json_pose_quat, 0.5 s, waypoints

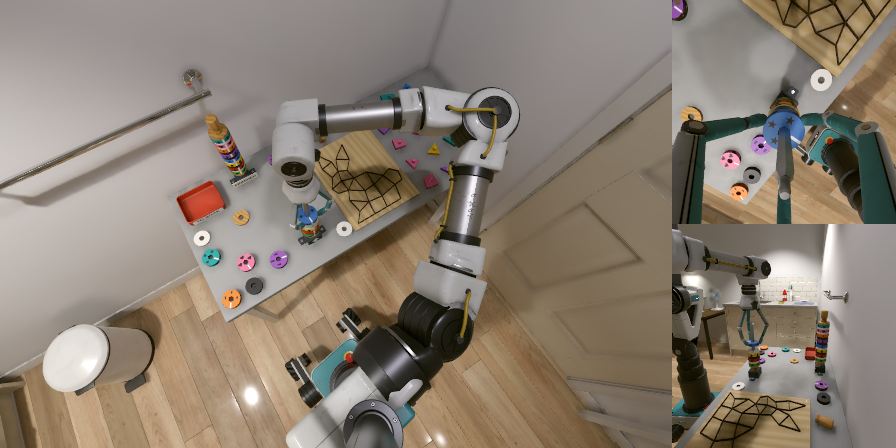R 464 -195 937, 0 0 -100, -100 4 0, 49, tips 0 -31 199, 27 16 199, -27 16 199. Camera 162 -44 1721, 27 -23 -93, -64 -77 0
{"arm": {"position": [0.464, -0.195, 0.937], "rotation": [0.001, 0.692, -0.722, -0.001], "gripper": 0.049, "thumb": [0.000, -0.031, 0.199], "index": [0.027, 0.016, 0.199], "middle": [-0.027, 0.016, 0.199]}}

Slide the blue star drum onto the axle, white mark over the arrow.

{"arm": {"position": [0.464, -0.195, 0.910], "rotation": [0.000, 0.692, -0.722, -0.001], "gripper": 0.034, "thumb": [0.000, -0.022, 0.197], "index": [0.015, 0.008, 0.196], "middle": [-0.016, 0.009, 0.197]}}
